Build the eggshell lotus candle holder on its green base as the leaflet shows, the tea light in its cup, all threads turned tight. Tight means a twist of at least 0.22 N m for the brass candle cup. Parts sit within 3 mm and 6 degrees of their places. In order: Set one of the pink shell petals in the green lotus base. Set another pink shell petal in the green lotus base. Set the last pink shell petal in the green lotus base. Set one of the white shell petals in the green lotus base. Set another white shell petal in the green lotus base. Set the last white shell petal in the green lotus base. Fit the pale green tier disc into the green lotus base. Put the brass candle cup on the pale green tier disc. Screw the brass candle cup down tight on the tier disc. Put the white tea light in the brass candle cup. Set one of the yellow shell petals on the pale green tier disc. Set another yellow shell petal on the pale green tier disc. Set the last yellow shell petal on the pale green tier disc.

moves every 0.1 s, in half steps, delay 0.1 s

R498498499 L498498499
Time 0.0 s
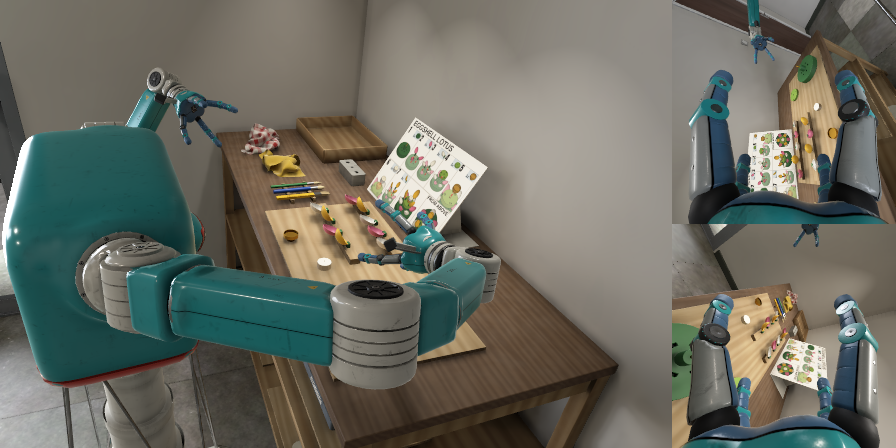C531 R540617445452524584576464554126t500427623i572500623m500572623r428500623e522584345 L430606546572528437432541440126t500573623i573500623m500427623r427500623e359650554

Li502500499r498500499
Li508500496r492500496
Li514500492r486500492
Li519500488r481500488
Li514500491r486500491
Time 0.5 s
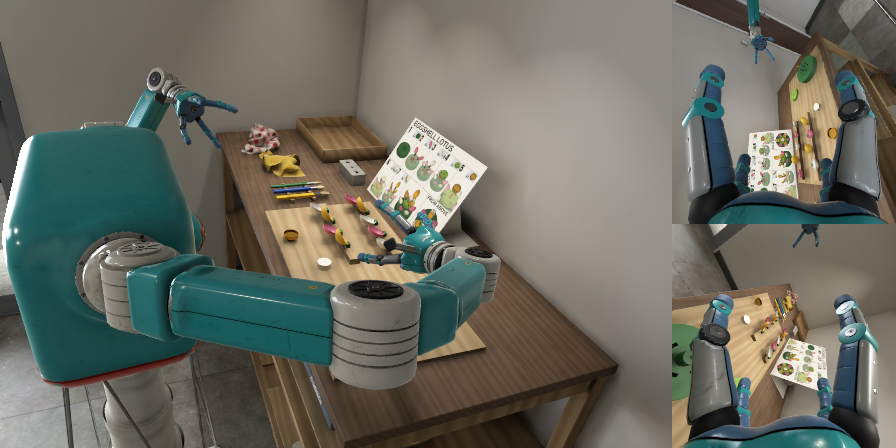C531 R540617445452524584576464554126t500427623i572500623m500572623r428500623e522584345 L430606546572528437432541440126t500573623i582500618m500427623r418500618e358650554

Li511500492r489500492
Li505500496r495500496
Li503500497r497500497
hold
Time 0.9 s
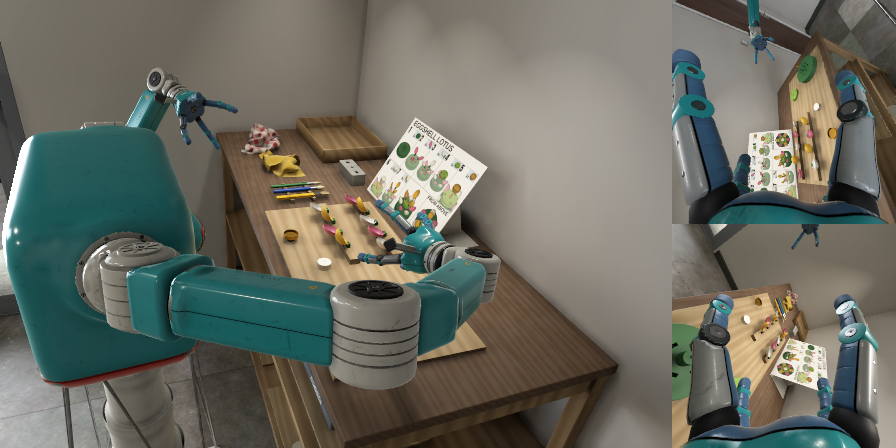C531 R540617445452524584576464554126t500427623i572500623m500572623r428500623e522584345 L430606546572528437432541440126t500573623i595500609m500427623r405500609e358650554

R500492500 L498494499e508500501
R498482499e501494498 L498482499e523498499
R498470499e499484496 L500470500e532488500
R499458497e499474496 L501458498i500500501r500500501e532478500
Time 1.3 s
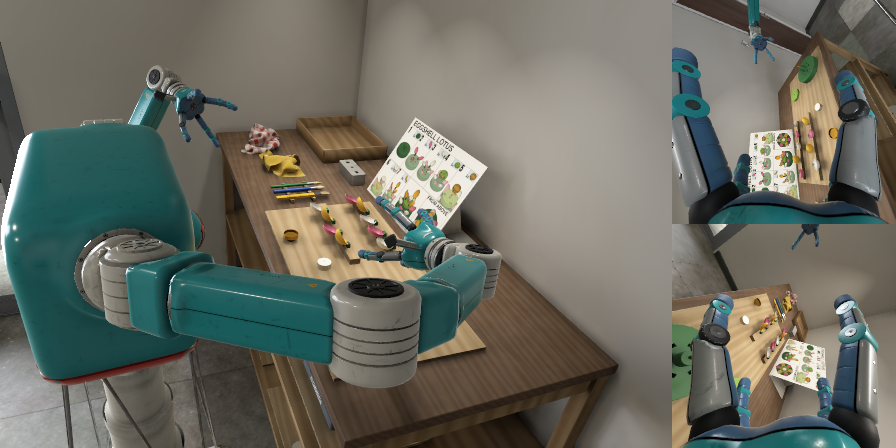C531 R540614445452524584576464554126t500427623i572500623m500572623r428500623e522584345 L430603547573528437432541440126t500573623i596500608m500427623r404500608e361650554

R498448499e499466497 L498448499e530468504
R500446500e499464497 L498448499e526462505
R500454500e500464500 L498454499e519464500
R498456499e500464500 L498456499e515464499
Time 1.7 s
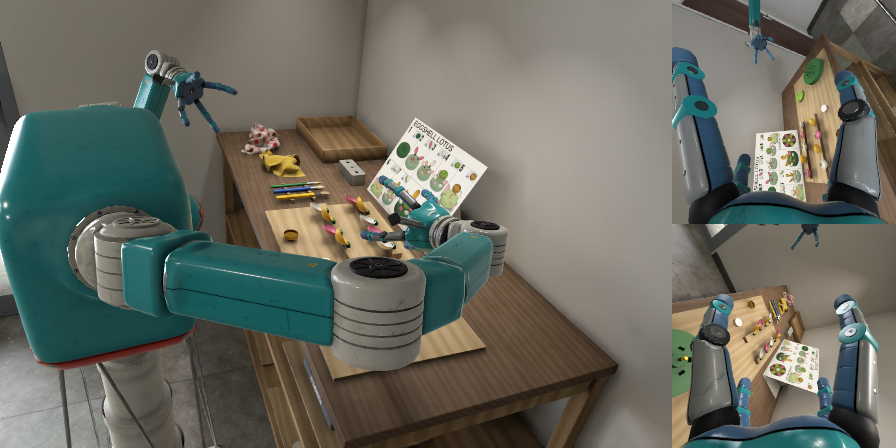C531 R540603445452524584576463554126t500427623i572500623m500572623r428500623e522576344 L430593546572528437432541440126t500573623i596500609m500427623r404500609e367643555

R498456499e501464498 L499456497e515464499
R498456499e501464498 L498456499i500500499r500500499e515464499
R498454499e501464498 L500454500e515462501
R500458500e500466500 L500458500i501500499r499500499e511464498
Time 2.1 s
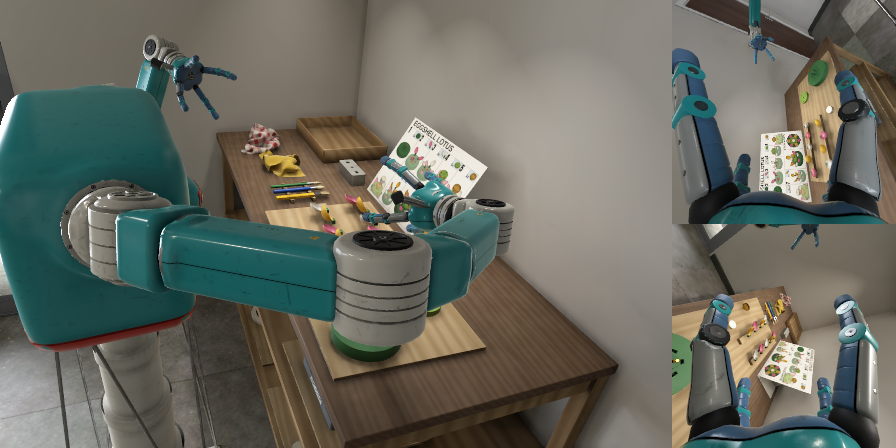C531 R540594445452524584576463554126t500427623i572500623m500572623r428500623e522568344 L430583546573528437432541440126t500573623i595500609m500427623r405500609e371634555

R500458500e500466500 L498458499e513464498
R498458499e501466498 L498458499e515466499
R498462499e501468498 L499462497e516468495
R498472499e501474498 L499472497e515476488
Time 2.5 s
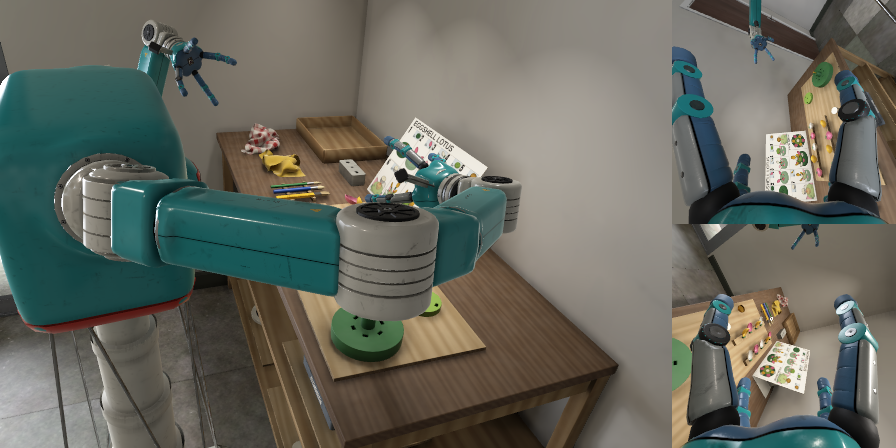C531 R540585445452524584576464554126t500427623i572500623m500572623r428500623e522560343 L430575547573528437432541440126t500573623i597500608m500427623r403500608e374626555

Re501490498 Le513488492
hold
hold
hold
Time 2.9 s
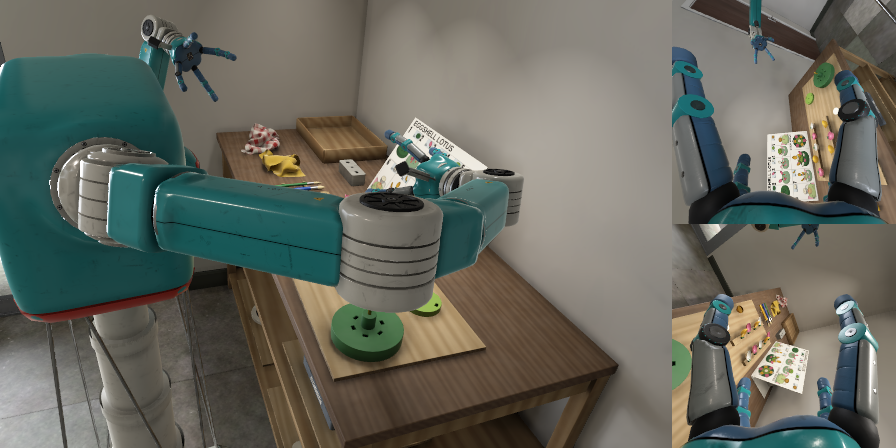C531 R540583445452524584576464554126t500427623i572500623m500572623r428500623e522557343 L430572546573528437432541440126t500573623i596500608m500427623r404500608e377623553

hold
L498496499
B500500493
B500500479
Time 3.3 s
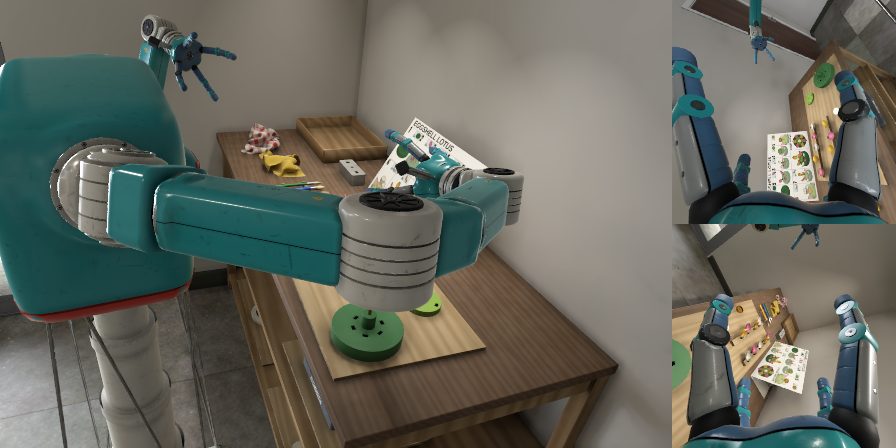C531 R540583445452524584576464554126t500427623i572500623m500572623r428500623e522557343 L430572546573528437432541440126t500573623i596500608m500427623r404500608e377623554

R499496497 B500500462
R497496495 L499496497 B500499448
B500497439
R503498499 L504498499 B500496435
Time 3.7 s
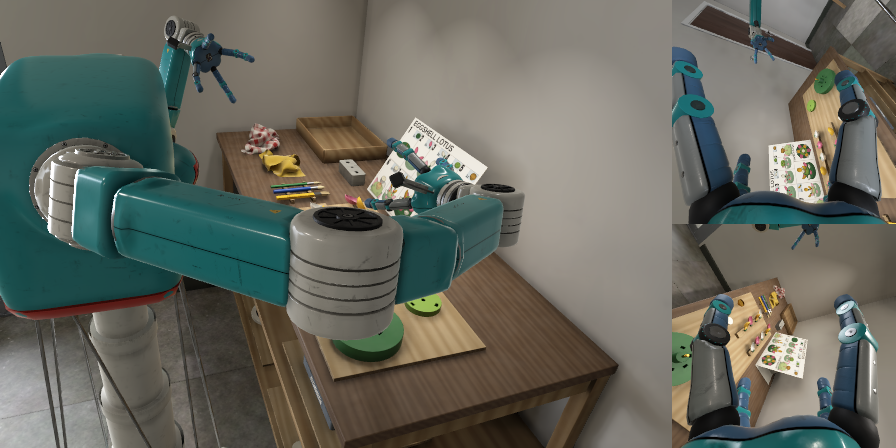C531 R540583430463524590582463544126t500427623i572500623m500572623r428500623e513557334 L443572544564528429425541448126t500573623i596500608m500427623r404500608e388623557

R501498498 B500494436
B500492442
B500490454
L498498499 B500488468
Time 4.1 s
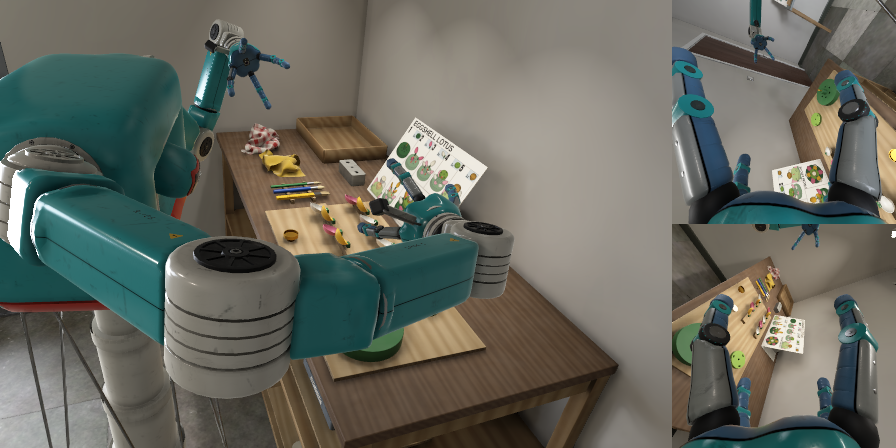C531 R538583408479524595589464529126t500427623i572500623m500572623r428500623e492557318 L464572538550528418417541463126t500573623i596500608m500427623r404500608e412623561

R499498502 B500487483
B500487491
R497496503 L495496503 B499486486
L493496502 B497486475
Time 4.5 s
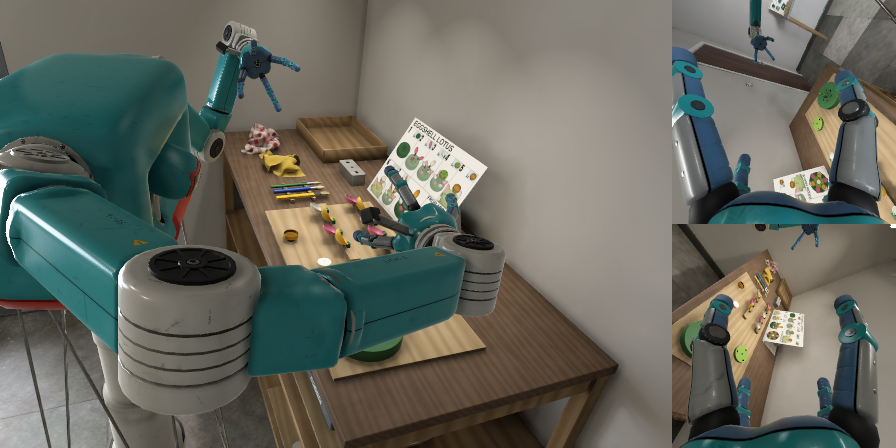C531 R537583404484524596590464525126t500427623i572500623m500572623r428500623e485557314 L468572536547528416415541466126t500573623i596500608m500427623r404500608e419623561

R494496498 L494496498 B496486461
R495496496 L497498497 B495486447
B493485437
L503498499 B492484425
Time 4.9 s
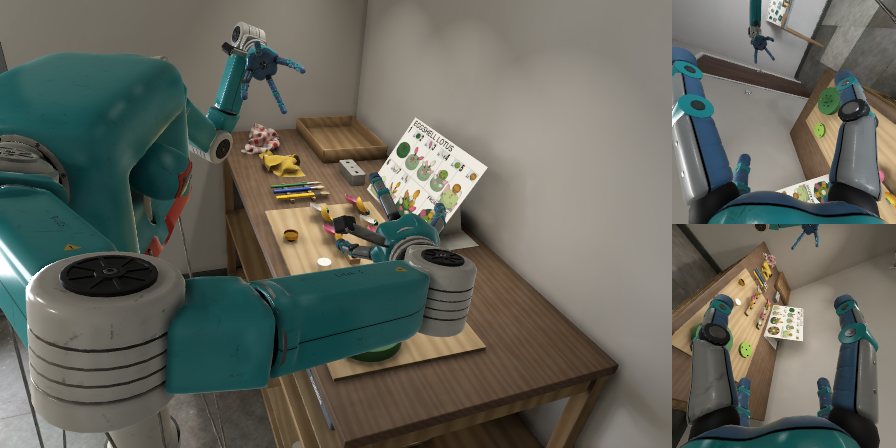C531 R530583394491524597591464517126t500427623i572500623m500572623r428500623e474557310 L472572532540528413413541473126t500573623i596500608m500427623r404500608e425623561

R498496499 B492484413
L500498500 B491482408
R499498497 L503498499500502500500 B489481403
B489480396
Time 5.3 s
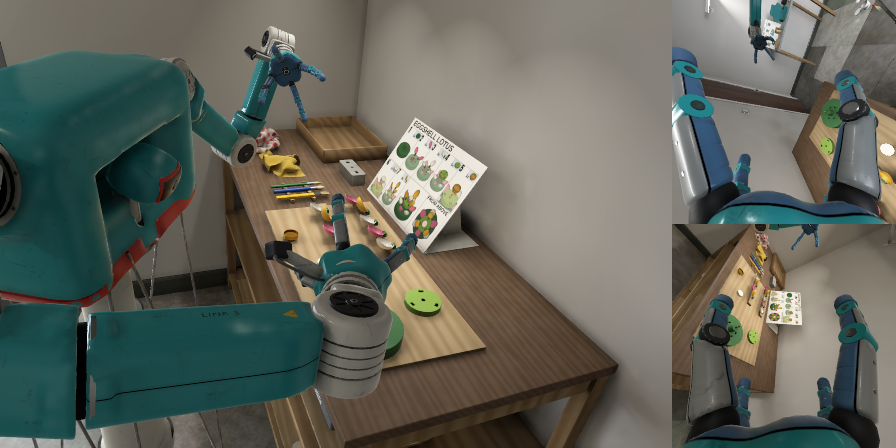C531 R516583374509524597593464500126t500427623i572500623m500572623r428500623e446557302 L484572520523528407409541490126t500573623i596500608m500427623r404500608e442623558

B489478393
R499498497500502500500 B489476395
L501498498 B488475396
B488473397
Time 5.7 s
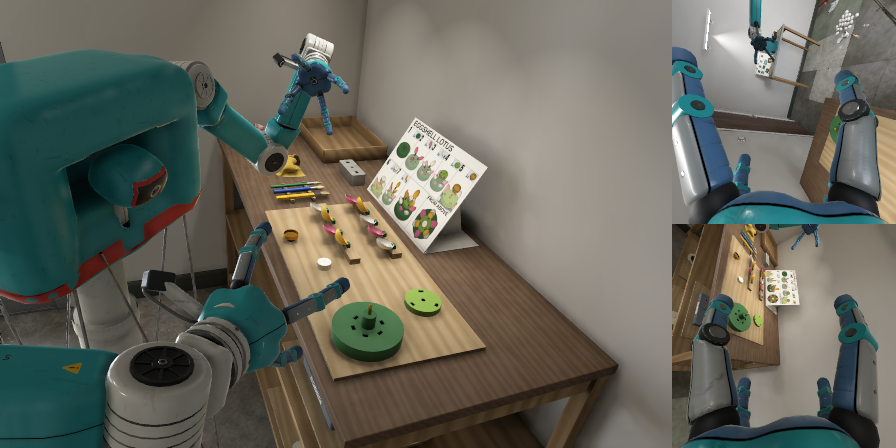C531 R494583353532524592591464478126t500427623i572500623m500572623r428500623e410557299 L497572502500528404410541512126t500573623i596500608m500427623r404500608e464623549

B489471403
R502498501 B490470408
B491468414
B492467427
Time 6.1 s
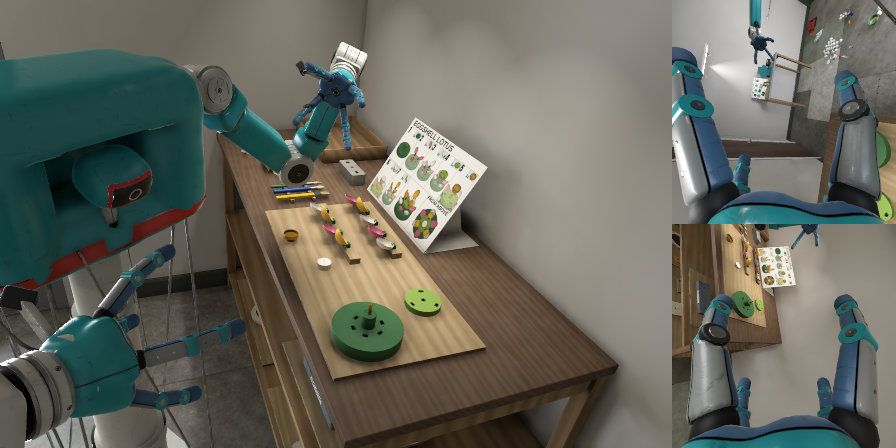C531 R471583338550524583584464460126t500427623i572500623m500572623r428500623e377557303 L505572483480528406414541530126t500573623i596500608m500427623r404500608e483623536

L499498502 B493465441
R501498503 L499498504 B494463454
R502498501500498500500 B495461469
R502498501 L499498502500498500500 B497460481
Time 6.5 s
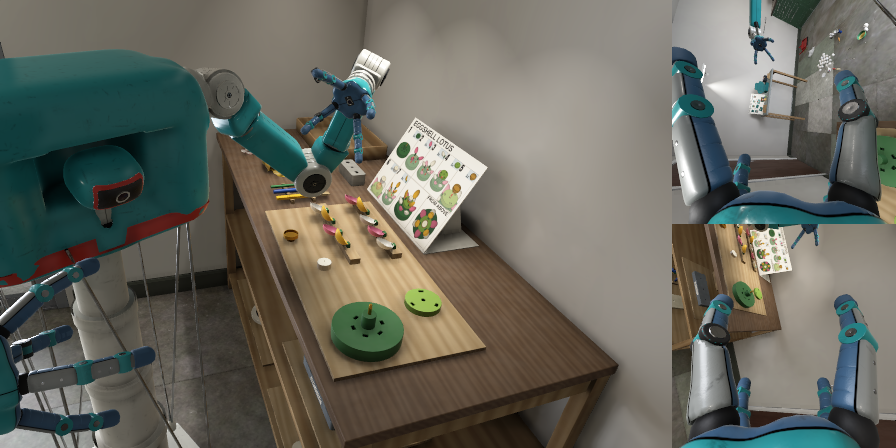C531 R457583331560524576578464449126t500427623i572500623m500572623r428500623e357557309 L509572471468528409419541541126t500573623i596500608m500427623r404500608e496623524

hold
R500498500
L499498502
hold
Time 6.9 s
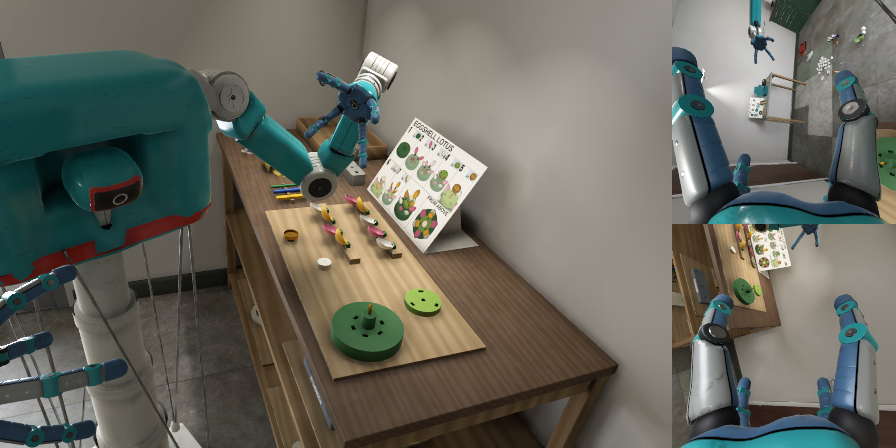C531 R454583328562524574577464447126t500427623i572500623m500572623r428500623e352557311 L511572467466528410420541543126t500573623i596500608m500427623r404500608e499623520

R496496505
hold
hold
hold
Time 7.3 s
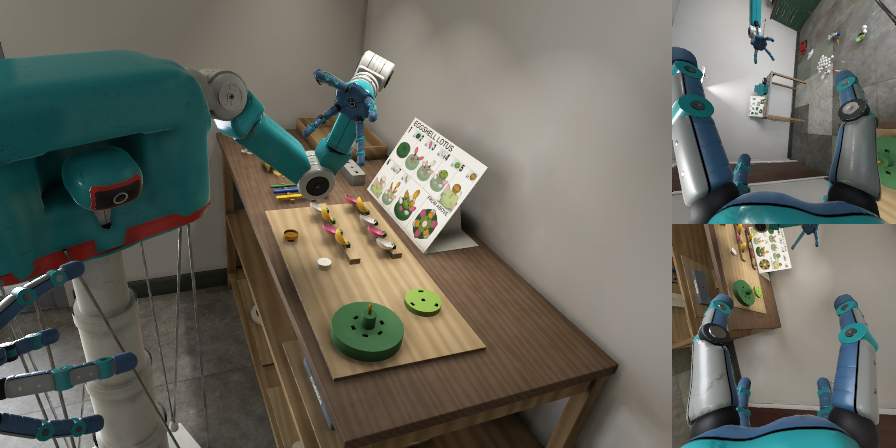C531 R455583330562524575577463448126t500427623i572500623m500572623r428500623e353557310 L510572469467528410419541542126t500573623i596500608m500427623r404500608e498623521

hold
L495532520516492514500t500497500m500504500e463498559 B500500500
L495568539535482529500t500488500m500512500e426490612
L497592554545472541500t500488500m500512500e407478618
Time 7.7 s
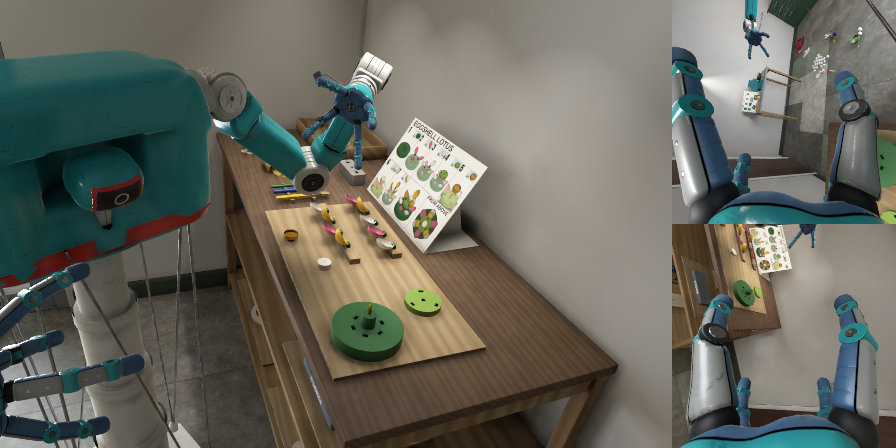C531 R457583330560524576578464449126t500427623i572500623m500572623r428500623e355557309 L510578472470534411414531541126t500571623i596500608m500430623r404500608e494623527

R493496502 L500600557554466548500t500490500m500511500e406450622
L500600563557458549500t500493500m500511500e412436610
L505596567558452547500t500495500m500511500e430456569
R504498501 L510590571555446542500t500495500m500511500e444474540
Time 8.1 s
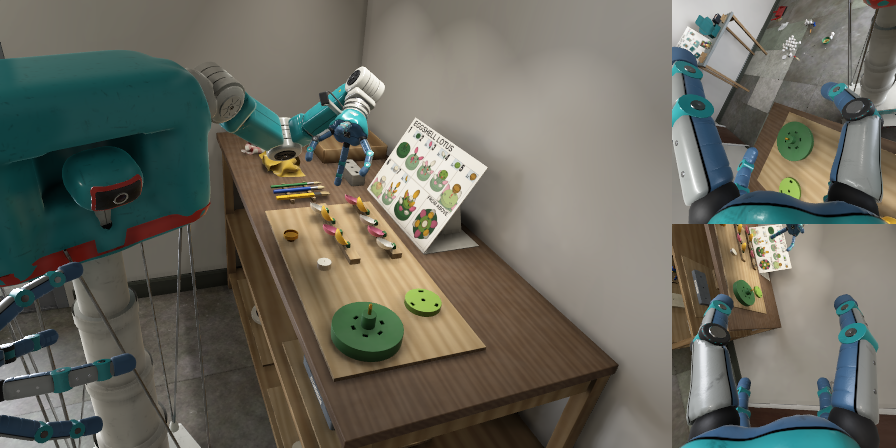C531 R455583329561524575577463448126t500427623i572500623m500572623r428500623e353557310 L511601484477558422403485518099t500557624i596500608m500445624r404500608e475614552

L512586572554442539500t500494500m500511500e447472537
L510580575551438536500t500493500m500511500
R499496504 L511574580549434529500t500492500m500512500
L512570582547430524500t500492500m500512500
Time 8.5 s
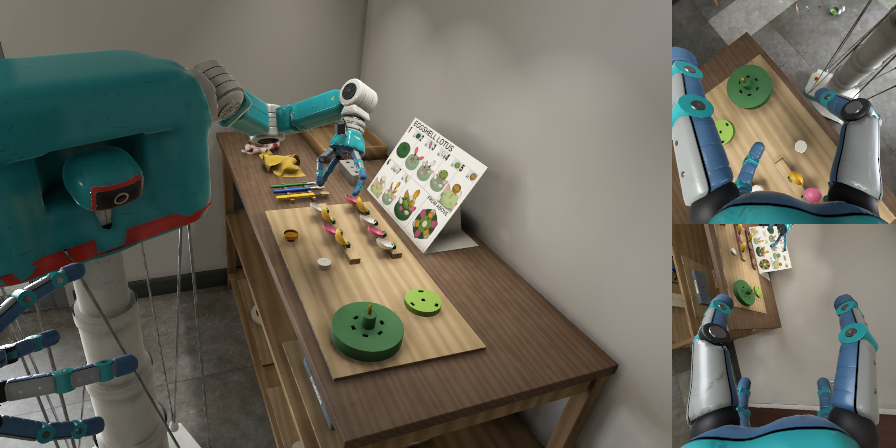C531 R455583329562524575577464448126t500427623i572500623m500572623r428500623e353557310 L514620501487581442416460463078t500549624i596500608m500458624r404500608e463607561

L514566583545426522500t500492500m500512500
L515562585543424517500t500491500m500508500
L515558587539422511500t500488500m500506500
L513554593537420504500t500487500m500504500
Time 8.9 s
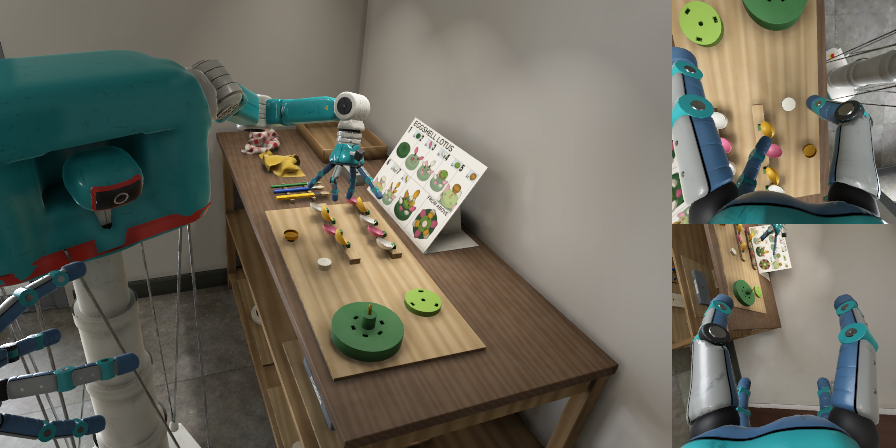C531 R455583330562524575577464448126t500427623i572500623m500572623r428500623e354557310 L518636520499595469458471414055t500539624i596500608m500470624r404500608e454602566

L512552595534420499500t500496499m500506498e466508499
L511552592531422496500t500489496i496500503m500519493r504500503e467518493
L509552585529430491500t500496499i500500501m500504499r500500501e470522490
L504546558518454491500t500490497i497500502m500510496r503500502
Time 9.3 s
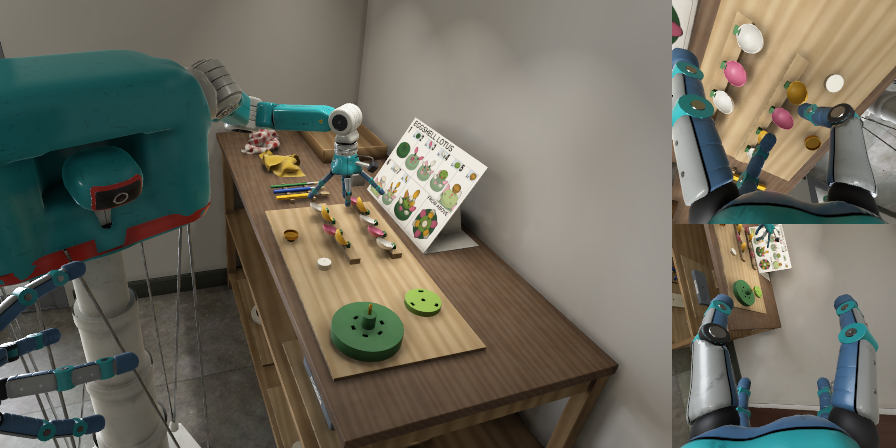C531 R455583330562524575577464448126t500427623i572500623m500572623r428500623e353557310 L521648541511599497516495401031t500526622i595500610m500482620r405500610e447603566

L501540528508478496500t500501502i502500498m500491503r498500498
L501522509
Li502500499r498500499
L498498499
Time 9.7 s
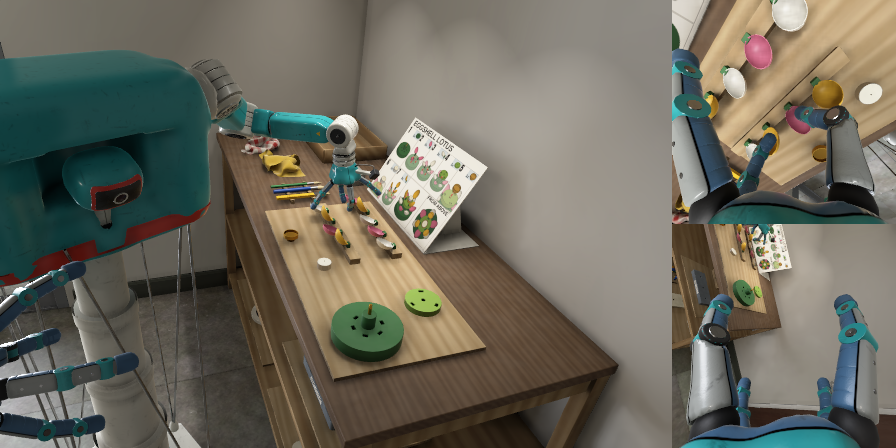C531 R455583330562524575577464448126t500427623i572500623m500572623r428500623e353557310 L521655548513599504532500405035t500525623i595500609m500477622r405500609e444606564

L498498499
hold
hold
hold
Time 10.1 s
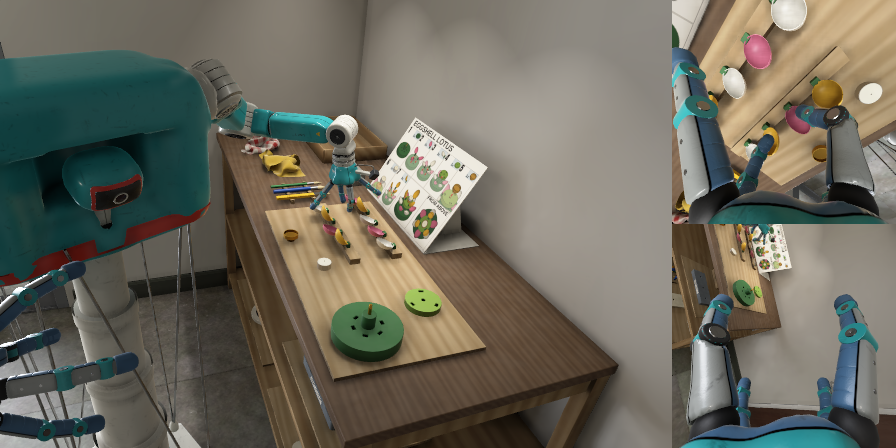C531 R455583330562524575577464448126t500427623i572500623m500572623r428500623e353557310 L521655547514599504531500405038t500526623i596500609m500474623r404500609e444606564

hold
L498496499
hold
hold
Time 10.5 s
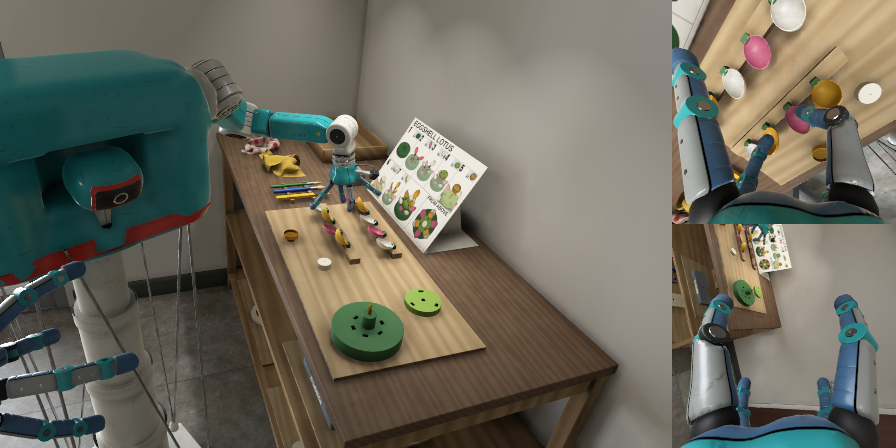C531 R455583330562524575577464448126t500427623i572500623m500572623r428500623e353557310 L521655547514599504531500405038t500526623i596500609m500474623r404500609e444606564

hold
L494522504
L491548508500498500500
L489566507
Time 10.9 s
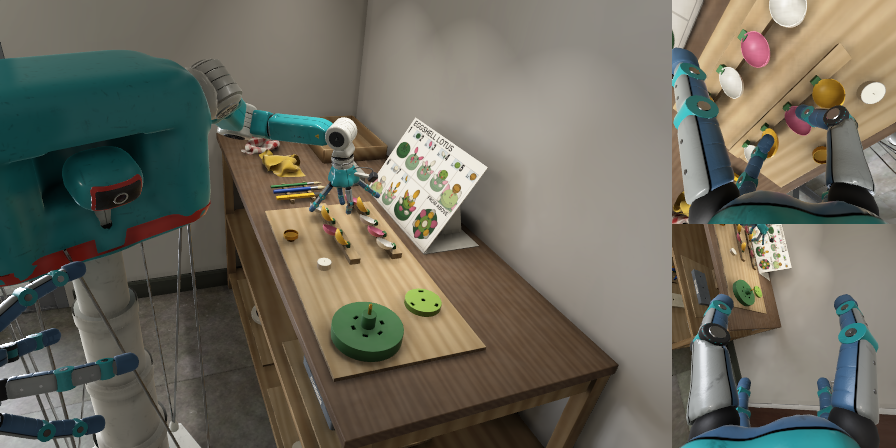C531 R455583330562524575577464448126t500427623i572500623m500572623r428500623e353557310 L520659548513599504532500405038t500526623i596500609m500474623r404500609e443607564

L490572505501498498500e486532478
L495558503
L497542501
L497522501
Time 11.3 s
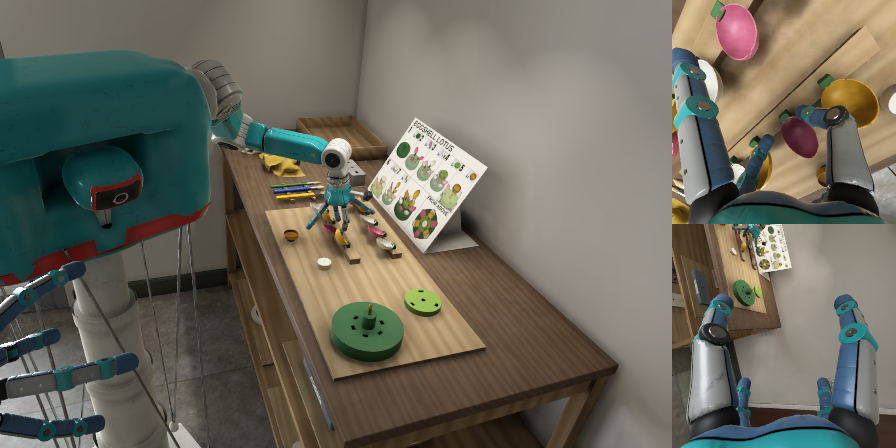C531 R455583330562524575577464448126t500427623i572500623m500572623r428500623e353557310 L519673549514599505533500406038t500526623i596500609m500474623r404500609e440613560

hold
hold
hold
L500498500
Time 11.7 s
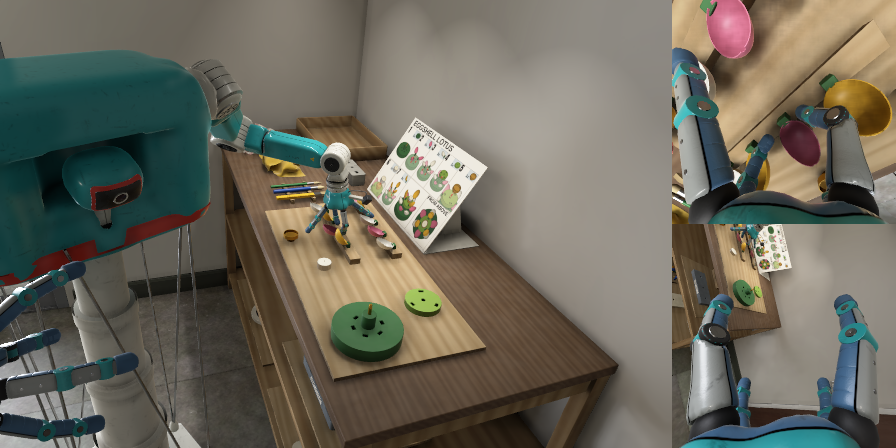C531 R455583330562524575577464448126t500427623i572500623m500572623r428500623e353557310 L519675549514599505533500406038t500526623i596500609m500474623r404500609e440614559

hold
hold
L501504503t500494500m500504500
L503512503497502501500
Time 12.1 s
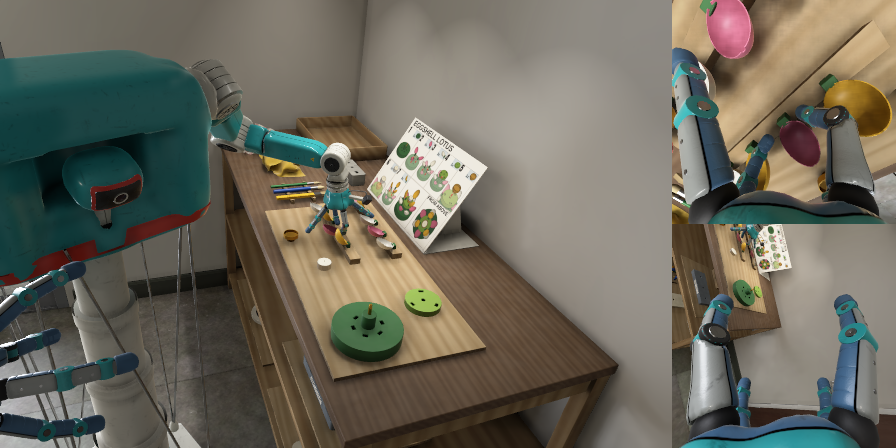C531 R455583330562524575577464448126t500427623i572500623m500572623r428500623e353557310 L519675549514599505533500406038t500526623i596500609m500474623r404500609e440614559

L503514503t500494500m500505500
L501512503500500500500t500494500m500505500
L499506502t500495500m500505500
L499502502t500494500m500505500
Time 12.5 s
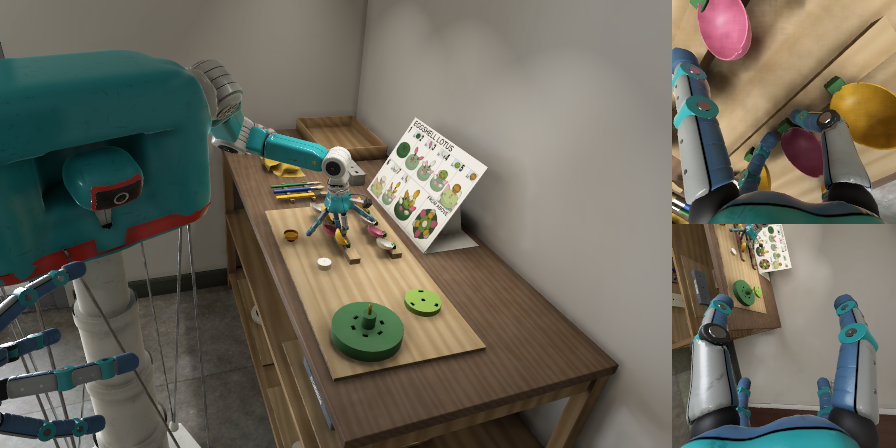C531 R455583330562524575577464448126t500427623i572500623m500572623r428500623e353557310 L519678549514599504532499405025t500518623i596500609m500480623r404500609e441614559

Lt500494500m500505500
Lt500494500m500505500
Lt500494500m500505500
Lt500500499m500505500
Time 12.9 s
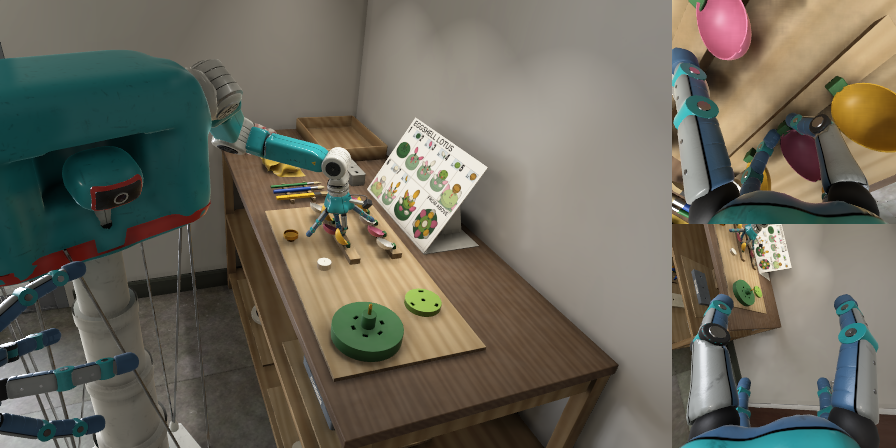C531 R455583330562524575577464448126t500427623i572500623m500572623r428500623e353557310 L519678549514599504532499405013t500512624i596500609m500485623r404500609e441615559

Lt500495497m500506497
Lt500487492i498500502m500517490r502500502
Lt500480487i495500504m500525482r505500504
Lt500479486i493500505m500526481r507500505
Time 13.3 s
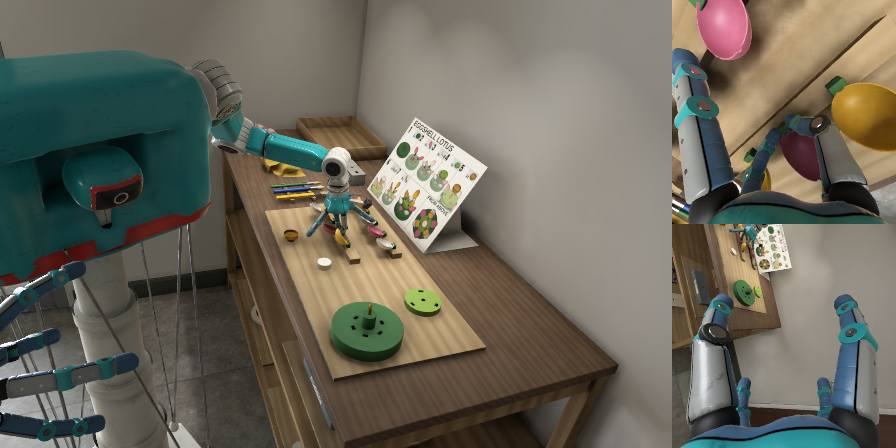C531 R455583330562524575577464448126t500427623i572500623m500572623r428500623e353557310 L519678549514599504532499405010t500511623i595500610m500487623r405500610e441615559

Li494500504r506500504
L500490500t500480487i495500504r505500504
L500482500i494500504r506500504
L499474502
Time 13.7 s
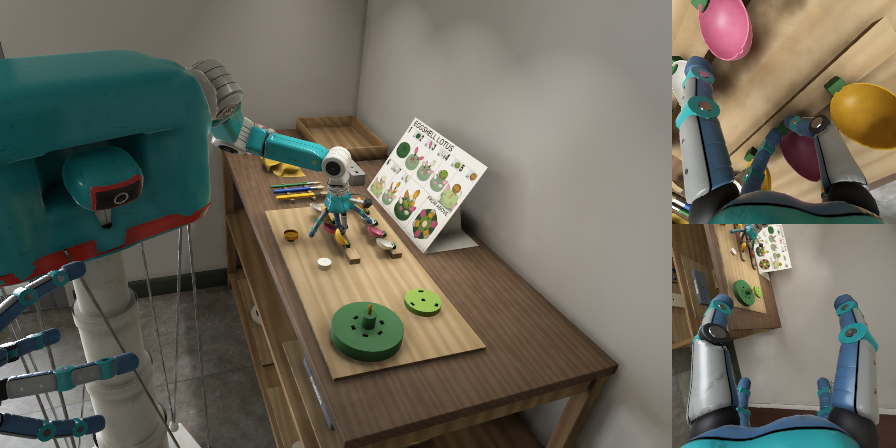C531 R455583330562524575577464448126t500427623i572500623m500572623r428500623e353557310 L519677549514599504532499405009t500510623i588500615m500488622r412500615e441614559

L501464498i495500503r505500503
L502444488i495500503r505500503e504488508
L506426470500494500500i495500503r505500503
L514426433500474500500
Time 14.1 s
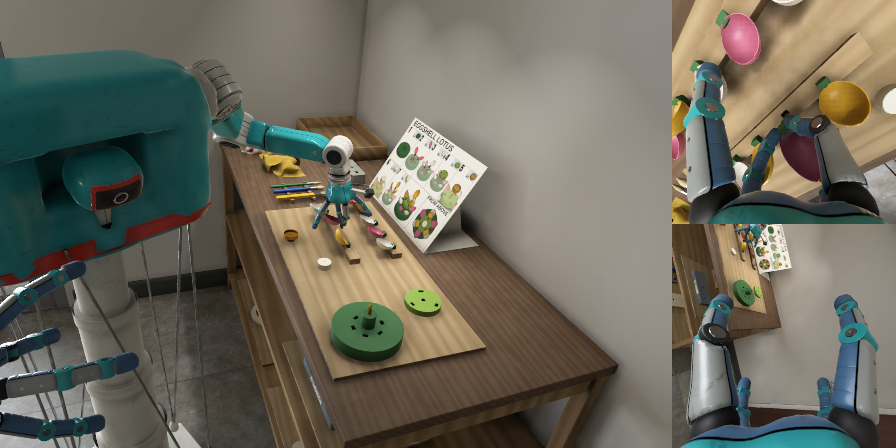C531 R455583330562524575577464448126t500427623i572500623m500572623r428500623e353557310 L520668547514599504533499406009t500510623i581500619m500488622r419500619e441612560

L522436398499452502500
L528456381499434502500
L528472374499426502500e603548446
L525478382499424504500e602546435
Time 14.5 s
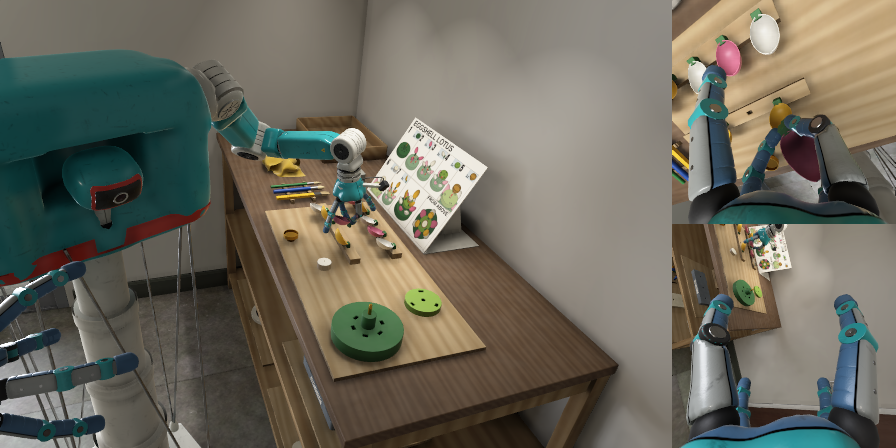C531 R455583330562524575577464448126t500427623i572500623m500572623r428500623e353557310 L525656525511599509567500425009t500510623i579500621m500488622r421500621e454617556

L524480392499422504500e599528438
L523482396497422501500e600492460
L523484396497422501500e605468470
L523484396497420501500e602466461
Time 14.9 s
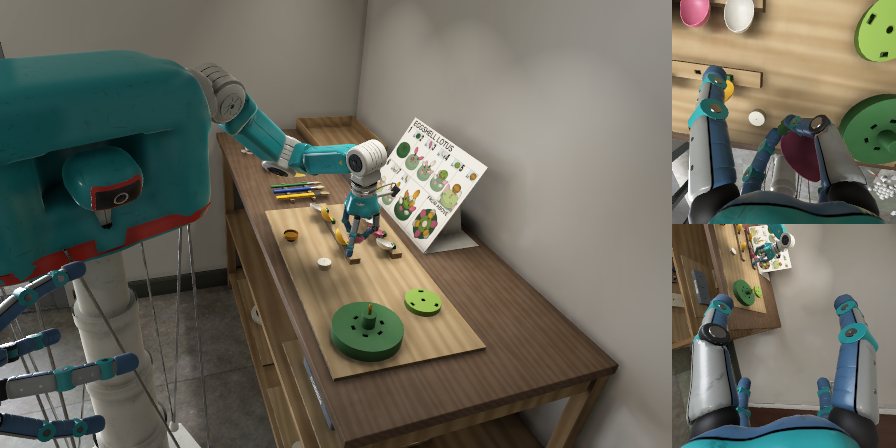C531 R455583330562524575577464448126t500427623i572500623m500572623r428500623e353557310 L530652501503599512597501474009t500510623i579500621m500488622r421500621e477622544

L524480386497414501500e598470440
L526478374496408501500e592478421
L527480370496412501500e582486407
L527482370497420501500e571486402
